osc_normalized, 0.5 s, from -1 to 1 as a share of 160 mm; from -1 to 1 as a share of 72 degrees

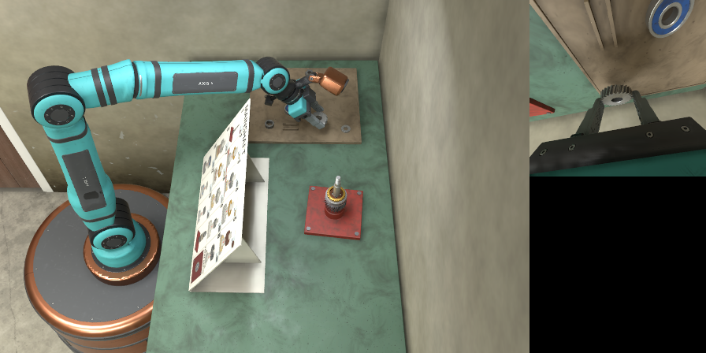R 719 210 68, 61 2 -79, -3 100 0, 51. Base. Camera 653 -892 1399, -5 55 -83, 100 4 -4

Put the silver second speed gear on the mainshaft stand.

[0.037, -0.207, 0.222, 0.000, 0.003, -0.106, 0.26, 0.000, 0.000, 0.000]
